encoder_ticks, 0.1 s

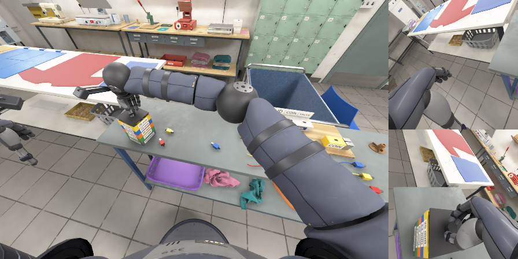R joints 94 -19 -87 59 -117 69 -127, 544 267 1028, 2 1 -100, 86 50 2, 19, tips 15 29 124, 21 63 125, 4 64 126, -12 57 122, -27 59 110. L joints 75 111 -62 134 70 -83 69, 345 490 1059, 0 0 -100, -72 -69 0, 96, tips 15 18 120, 21 -111 121, 4 -111 122, -13 -112 119, -29 -109 99. Torso joints 678. Camera 128 0 1387, 66 0 -75, 0 -100 0
3116,1834,1062,2720,714,2829,600,19,15,29,124,21,63,125,4,64,126,-12,57,122,-27,59,110,2906,3314,1344,3571,2839,1105,2831,96,15,18,120,21,-111,121,4,-111,122,-13,-112,119,-29,-109,99,678

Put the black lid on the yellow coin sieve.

3117,1822,1062,2699,727,2832,565,4,15,36,122,21,58,125,4,61,125,-12,57,122,-27,59,110,2906,3315,1344,3571,2839,1105,2830,96,15,18,120,21,-111,121,4,-111,122,-12,-112,119,-29,-109,99,678
